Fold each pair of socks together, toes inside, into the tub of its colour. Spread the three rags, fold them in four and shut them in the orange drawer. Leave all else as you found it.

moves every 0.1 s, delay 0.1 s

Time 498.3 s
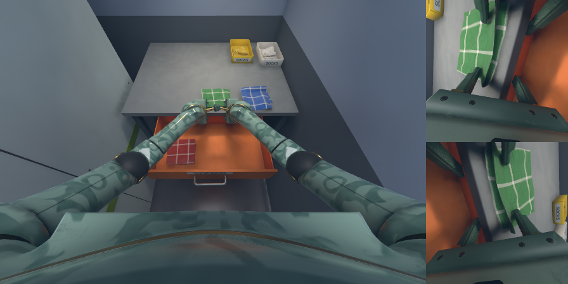C560 R518646385478567571499427568071e568598285 L495647383520568571501572431071e446598283 E500560

R500500488502500500500 L500498489504500500500
R501502488502500500488 L499500489503500500489
R501500489503500500500 L500498491503500500500
R501502488503500500488 L500499490504500500488
R500500489503500500500 L500498490504500500500
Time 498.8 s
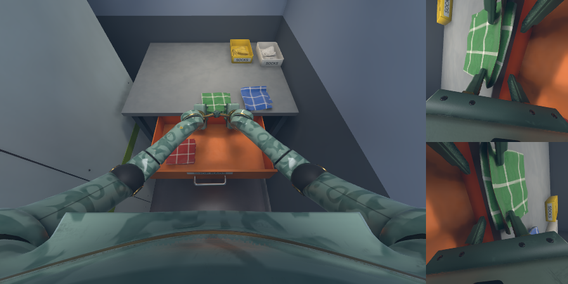C560 R518644379478561576499422562050e572603278 L495645378520562576501578437049e443603276 E500560

R501502488502501500500 L499499490503499500500
R501501492501501500500 L499499494
L500500497501500500500
R500502498499500500497 L500500499
R500502499499500500496
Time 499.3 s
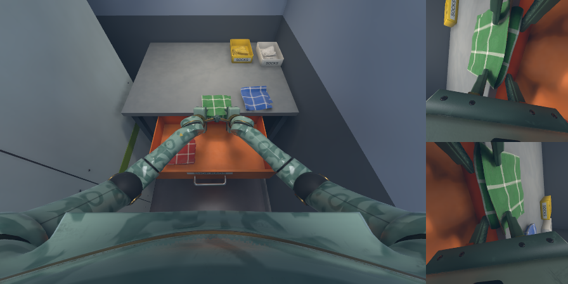C560 R519643375478557579499419558039e574606272 L495644374520557580501581441038e442606271 E500560

hold
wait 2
L500500500
R500502499499500500495 L500499500500500500494
R500500500 L500498501
R500500501499500500492 L500498502499500500493
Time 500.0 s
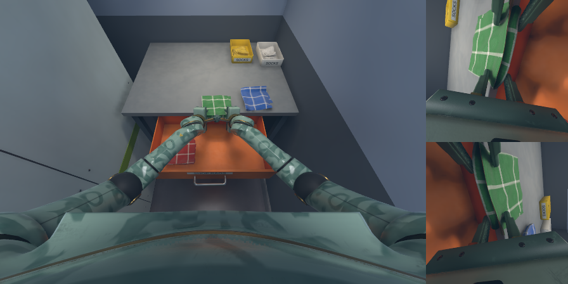C560 R519643375478557579499418558031e574606273 L494644374520557580501581442032e441606272 E500560

R500498501 L500497503
R501499501499500500493 L500498502500500500492
R501498501 L500497502
R500500501499500500492 L500498501500500500494
R500499501 L500497502
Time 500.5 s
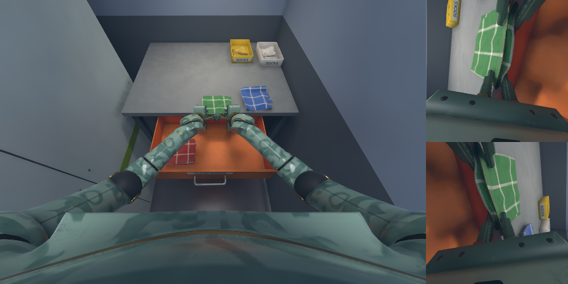C560 R519641376478556580499418557015e574605273 L495642375520557580501581442013e441605272 E500560

R499499501498500500493 L500497502499500500494
R500497502498500500493 L500495502499500500494
R500496503499500500495 L499495503
R500496503500500500495
L500498502
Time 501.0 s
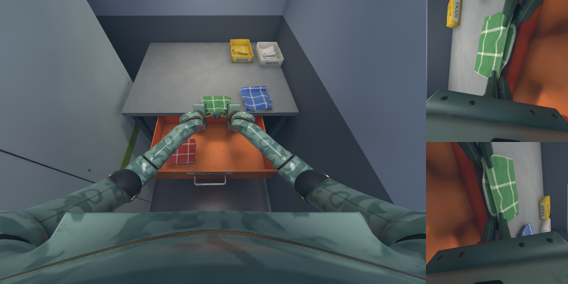C560 R519640376478558579499419559008e574605274 L494640376520558579501581441005e441605273 E500560

R500496504
L500499500
hold
R500502499
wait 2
R500493494494500500500 L500491495495500500500
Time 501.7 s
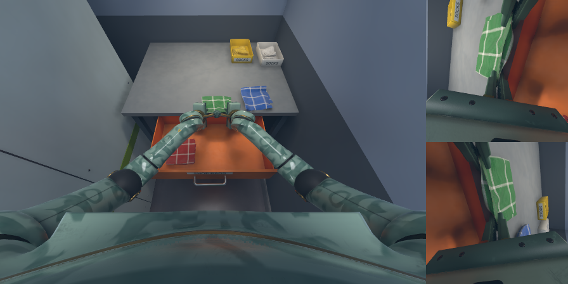C560 R519638377478557579499419558006e574604274 L494639376520558579501581441005e441605273 E500560

R500484489488500500500 L500482490489500500500
R500478487485500500500 L500476488486500500500
R500477487485500500500 L500475487485500500500
R499473487486500500500 L499472487486500500500
R497469487486500500500 L497468487487500500500
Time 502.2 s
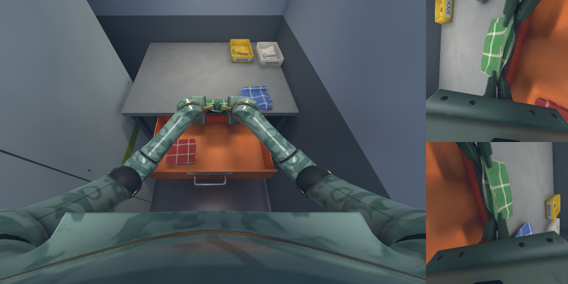C560 R519631372478571567499431572005e575603277 L494631371520571568501569427005e442603276 E500560

R495465487487501499500 L496466487487500500500
R494466488487501499500 L494466488487500501500
R493472489487500500500 L493472489487500501500
R493481489487500500500 L493481489487500500500
R493493490488500500500 L493494490488500500500
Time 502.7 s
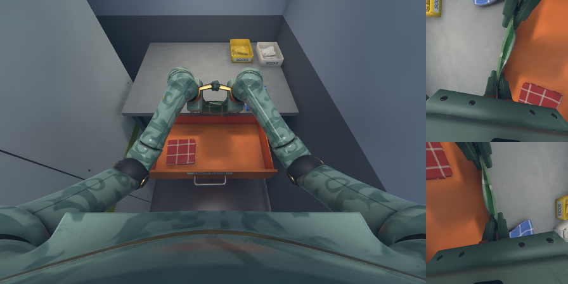C560 R516615365479584549499449586005e567598284 L492615365520584550501551414005e448600281 E500560

R492504491489500500500 L493504491489500500500
R492515492490500500500 L492515492490500500500
R492520493491500500500 L492520493491500500500
R495514496494500500500 L494515495494499500500
R498505498
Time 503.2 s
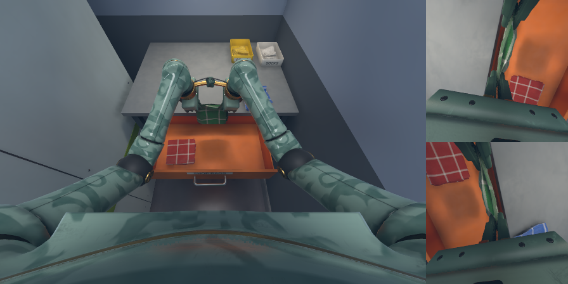C560 R512618361479592532498467594005e561596287 L488618360521592532501533406005e450598282 E500560

R500500499
hold
hold
hold
hold
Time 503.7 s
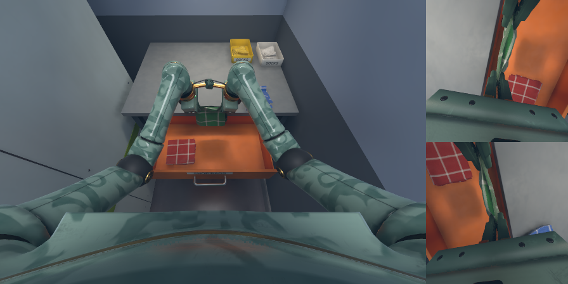C560 R512620360479593530498469595005e560596287 L488620360521593531502531405005e450598282 E500560

hold
hold
hold
hold
hold
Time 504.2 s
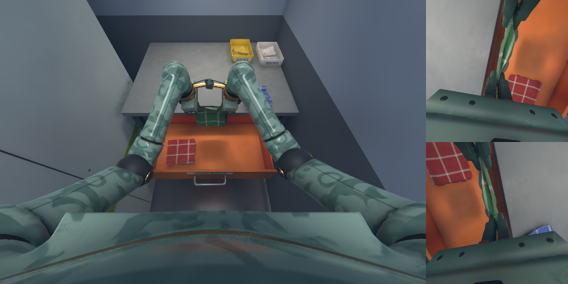C560 R512620360479593530498469595005e560596287 L488620360520593531502531405005e450598282 E500560

hold
L500500500
hold
hold
hold
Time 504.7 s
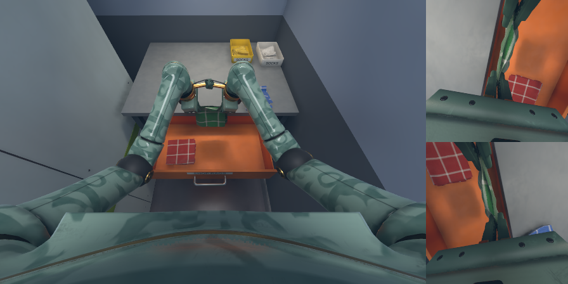C560 R512620360479593530498469595005e560596287 L488620360520593531502531405005e450598282 E500560

hold
hold
hold
hold
hold
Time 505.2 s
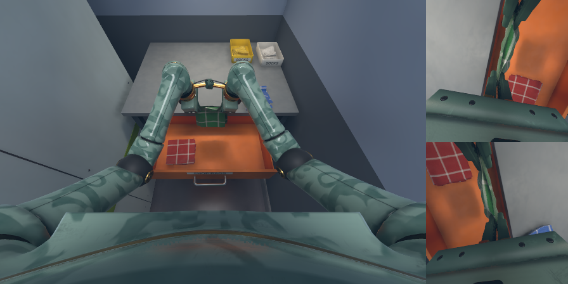C560 R512620360479593530498469595005e560596287 L488620360520593531502531405005e450598282 E500560

hold
hold
hold
hold
hold
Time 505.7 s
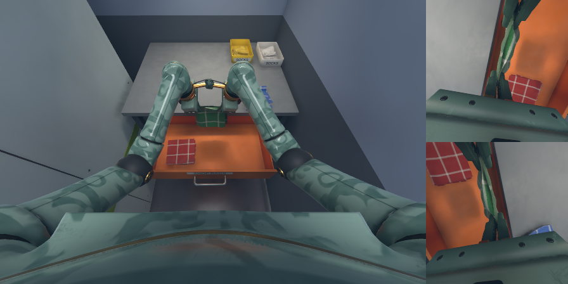C560 R512620360479593530498469595005e560596287 L488620360520593531502531405005e450598282 E500560

hold
hold
hold
hold
hold
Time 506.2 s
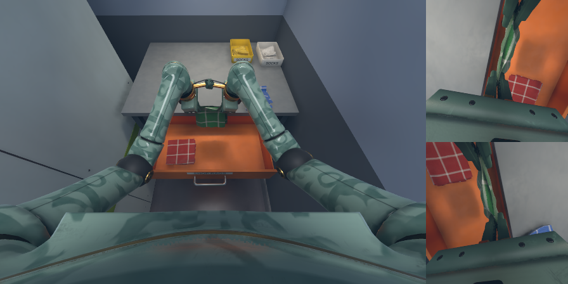C560 R512620360479593530498469595005e560596287 L488620360520593531502531405005e450598282 E500560

hold
hold
hold
hold
hold
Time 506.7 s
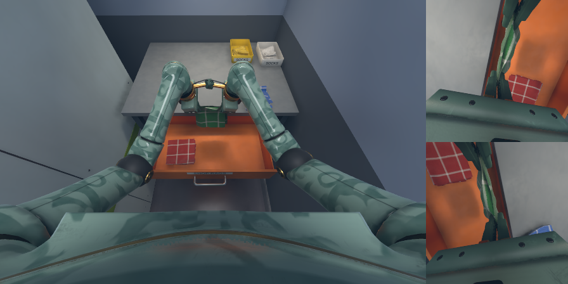C560 R512620360479593530498469595005e560596287 L488620360520593531502531405005e450598282 E500560

hold
hold
hold
hold
hold
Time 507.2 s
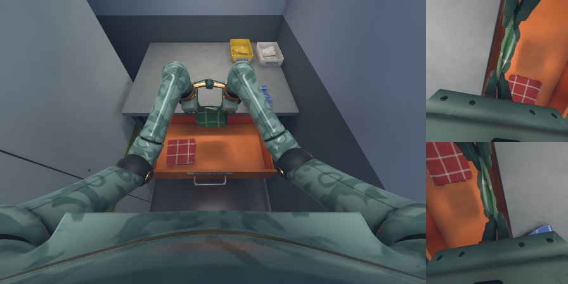C560 R512620360479593530498469595005e560596287 L488620360520593531502531405005e450598282 E500560

R500518505 L500518505
R500535510499500500500 L500535510499501500500
R500542512 L499542512
R500537512499500500500 L500537512499500500500
R501534510500500500500 L500534510
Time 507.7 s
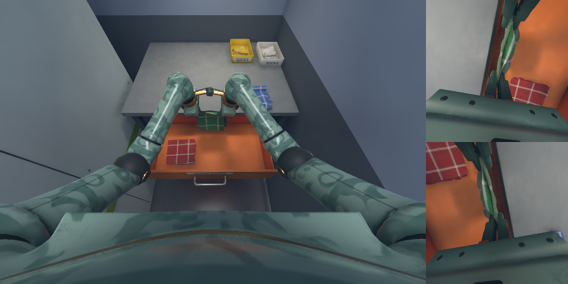C560 R512633364479594529499471596005e561595287 L488633364521593529501530404005e448598283 E500560

R500528506502500500500 L500529506502500500500
R500523487501500500500 L499524487501500500500
R500518465499500500500 L500518465499500500500
R501516453498500500500 L501516453
R501515454498500500500 L500515454498500500500
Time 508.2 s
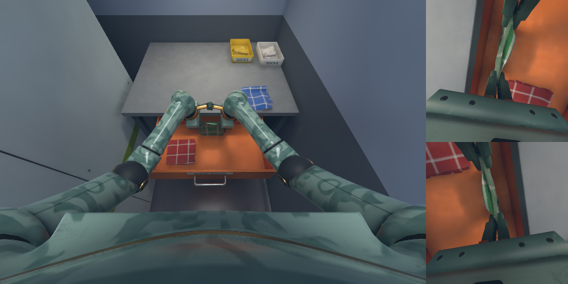C560 R512646358479593529499470596005e562599282 L488646357520594529501529404005e446602278 E500560

R500517462497500500500 L500516462497500500500
R500517470497500500500 L500517471497500500500
R500517476497500500500 L500517477497500500500
R500517479497500500500 L500517479497500500500
R500518480497500500500 L500518479497500500500e500507484
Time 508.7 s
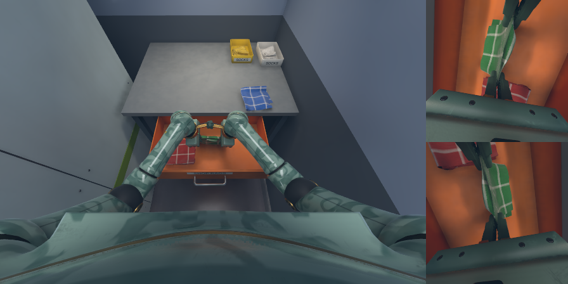C560 R512655341479595525499475597005e567608269 L488655341520595525501525403005e442610264 E500560

R500519479497500500500 L500519479497500500500
R500519479497500500500 L500519480497500500500
R500517482 L500518482498500500500
R501516484498500500500 L500516484498500500500
R501513487497500500500 L500513486497500500500
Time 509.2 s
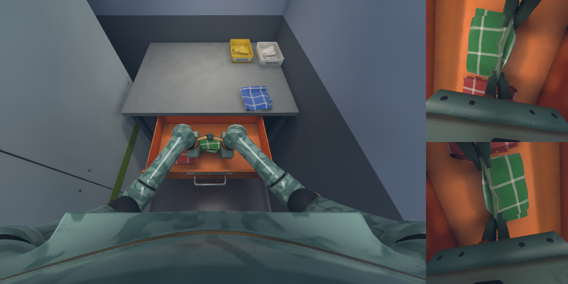C560 R512665331479596521499479598005e569611262 L488665330520596521501521402005e442613256 E500560

R500510489497499500500 L500510489497500500500
R500508491497499500500 L500509491498500500500
R500505495 L500505495499500500500
R500502498
hold
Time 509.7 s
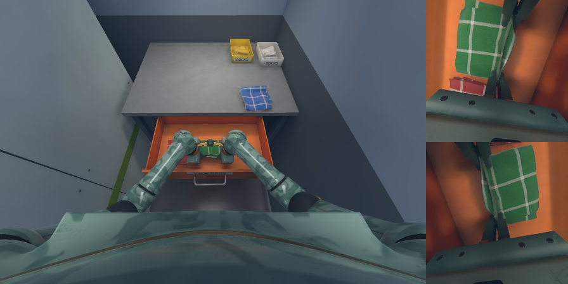C560 R512669326479596517498483598006e569612260 L488670326520596517501517402005e441613253 E500560

hold
R500500500500501500510 L500499500499500500503
R500500500499501500508 L500500500499500500508
R500500500498500500500 L500500500499500500500
R500499500498499500506 L500500500498500500507
hold
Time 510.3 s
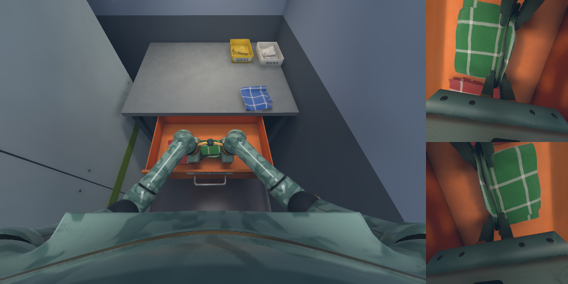C560 R512670326479597515499485599017e569612260 L488670326521597516501516401020e441613254 E500560

R500499499498500500500 L500499499498500500500
R500500497495501500500 L500499497495500500500
R500500496491500500500 L500499495491500500500
R500500494489500500500 L500500493489500500500
R500499491489500500503 L500499492489500500503
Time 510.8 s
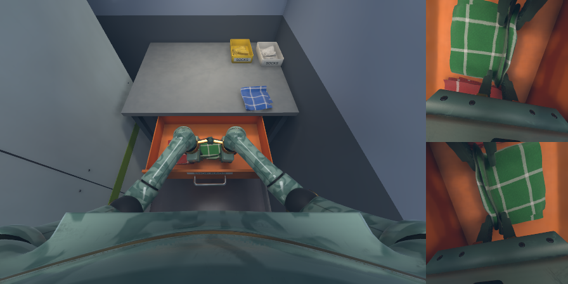C560 R512670325479598506499494600020e567611262 L488670325521598506501506400020e443613256 E500560

R500498486487500500500 L500499487487500500500
R500494484487500500507 L501494484487500500507
R499480489494500500500 L500480488494500500500
R500465496503500499504 L500465495503500500504
R500458501509500499500e503503490 L500458501509500500500
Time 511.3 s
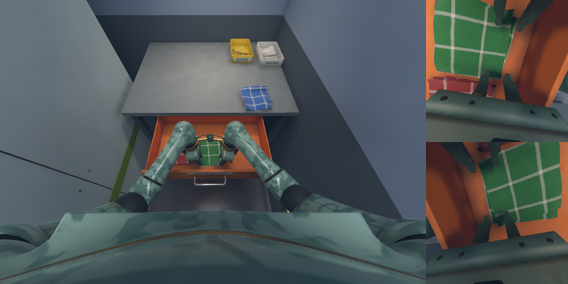C560 R512664319479597490498510599034e564610264 L488664319521597490501490401034e447612258 E500560

R500459506511500500504e502502492 L500459505511500500504
R499461511511500500500 L500461511511500500500
R500461515511500500504 L500461515511500500504
R499462519511500500500 L501462519511500500500e507498508
R500466520510500500500 L500465520510500500500
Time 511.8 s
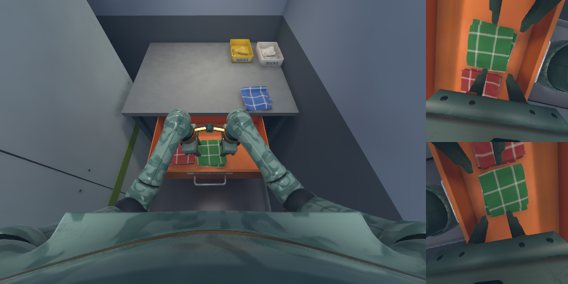C560 R512643324479597509499490600042e565611262 L488643324521597510501510400042e446613256 E500560

R500478514507500500500 L500478514506500500500
hold
L500499500501500500500
hold
hold
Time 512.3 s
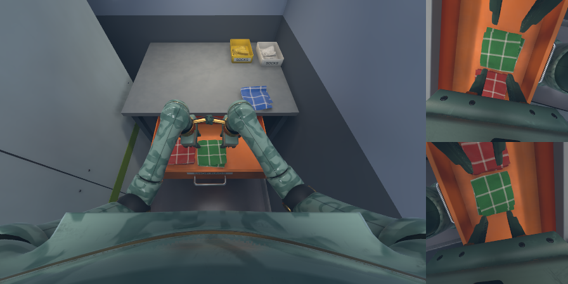C560 R512635329479596517499482598042e565610266 L488635328521596517501518402042e448612259 E500560

R516496510503501498492 L489497502505500501500
R532493519506501497484 L478493504511499502503
R538491523507501497500 L474490505513499502500
R539491523507501496491 L474490505513499502500
R539491523507501496500 L473490505513499502500
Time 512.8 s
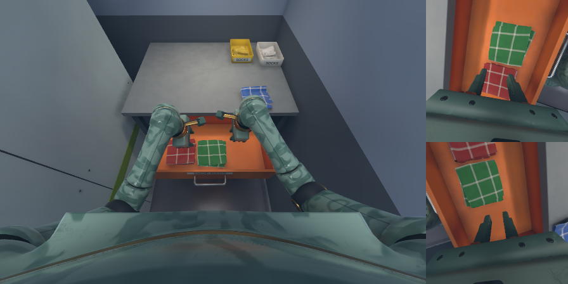C560 R525633337483595525499475597017e572608267 L479632330518593532502532405045e441613255 E500560

R538491523507501496493 L473491504513500502503
R538491523507501496500e520494503 L474490504514500502500
R539491523507502496491e519494502 L473490505514499502500
R539491523507502497500 L473490505513499501500
R536491521507501497500 L476490504512499501500
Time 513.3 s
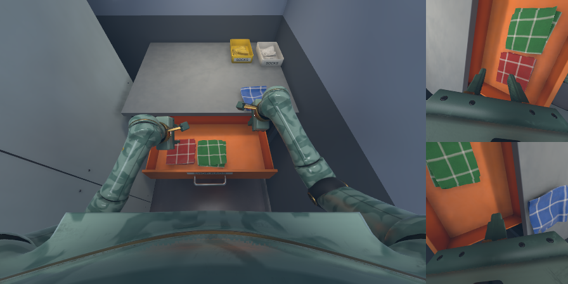C560 R545628349490592537500463593000e583605270 L465627333514583553501554416048e425612248 E500560

R523494513 L485493502508500501500
R509498504502500499500 L494498500503500501503
L499500500
hold
hold
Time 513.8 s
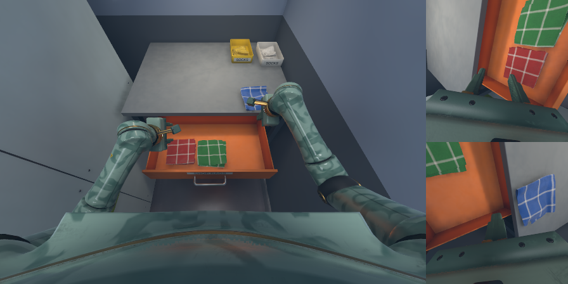C560 R553626354492590542499458591000e589603271 L460625333513578561501562421051e417611243 E500560

hold
B501500500
B504500500
B509500500
B514500500
B518500500
B522500501
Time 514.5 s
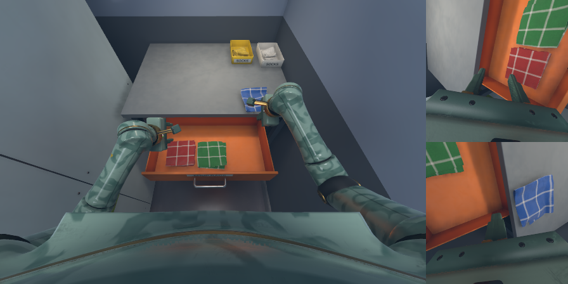C560 R553626354493590542499458591000e589603271 L460625333513578561501562421051e417611243 E500560

B525500501
B527500501
B529500500
B529500500
B529500501
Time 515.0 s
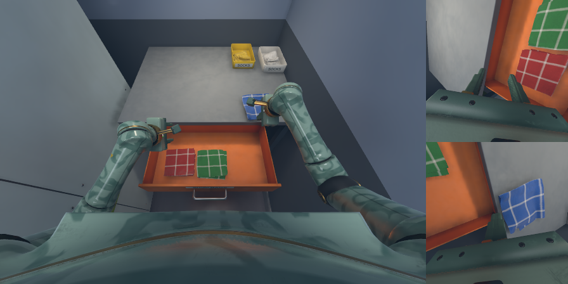C560 R553627354493590542499458591000e589603270 L460625333513578561501561421051e417611243 E500560

B528500501
B527500501
B524500500
B521500500
B517500500
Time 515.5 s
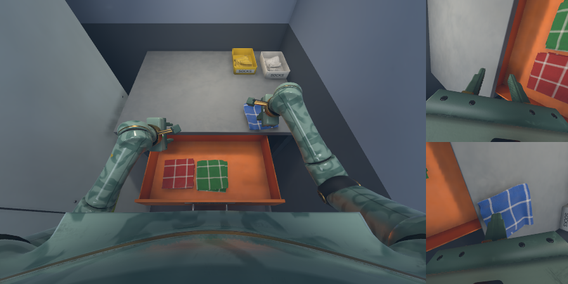C560 R553627354493590542499458591000e589603270 L460625333513578561501561421051e417611243 E500560

B513500501
B508500500
hold
hold
hold
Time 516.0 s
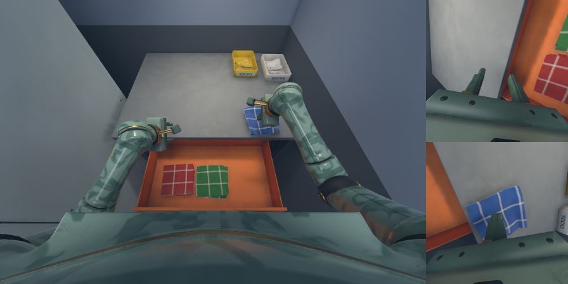C560 R553627354493590542499458591000e589603270 L460625333513578561501561421051e417611243 E500560

hold
hold
R498510511
R497519520
R497521520
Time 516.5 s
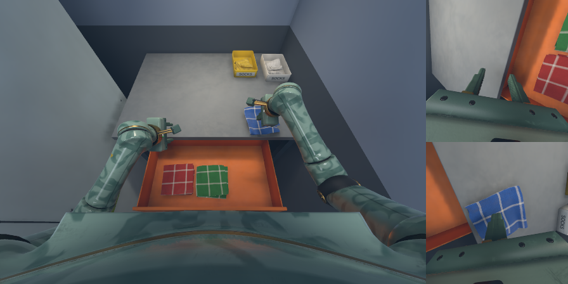C560 R553628356493590542499458591000e589602272 L460625333513578561501561421051e417611243 E500560

R497517514
R498513507
R500511502
R500510500
R500507500
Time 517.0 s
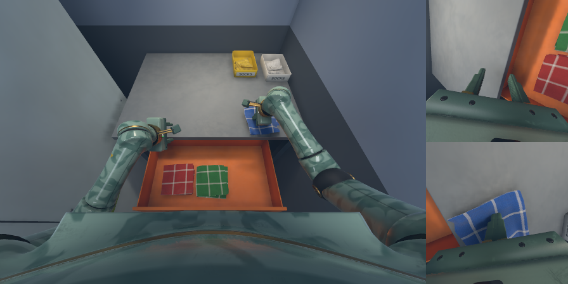C560 R552637362493590542499458591000e586602274 L460625333513578561501561421051e417611243 E500560

hold
R500501500
hold
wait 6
R499501499
R497502499
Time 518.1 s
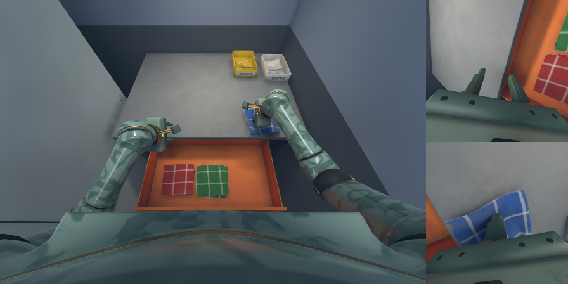C560 R552639362493590542499458591000e586602274 L460625333513578561501561421051e417611243 E500560

R494501498
R491501498500501500500
R488501497
R484501497500501500500
R480501496500501500500
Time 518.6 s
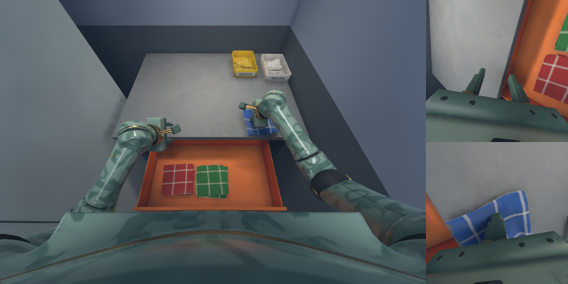C560 R548639362493590543500457590000e584602274 L460625333513578561501561421051e417611243 E500560

R476501496499502500500
R473501495
R470501495500501500500
R466501494
R463501494500501501500
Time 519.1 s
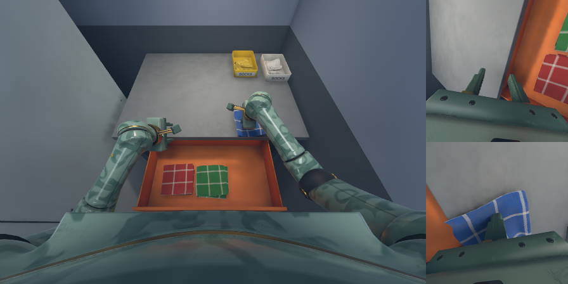C560 R536639359494590542502458591000e576604275 L460625333513578561501561421051e417611243 E500560

R459501493500501501500
R459501493500501500500
R474501495
R490501498
R498501499
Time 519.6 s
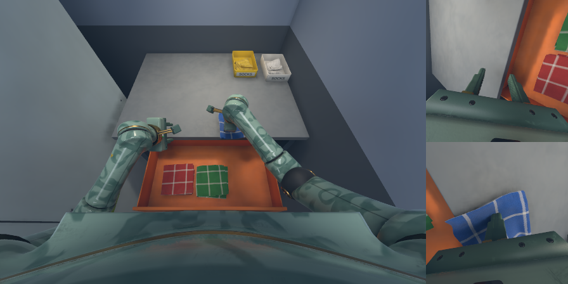C560 R518639356495590543503457590000e564604276 L460625333513578561501561421051e418611243 E500560

hold
hold
hold
R482501498500501501500
R465502497
R459501495500501500500
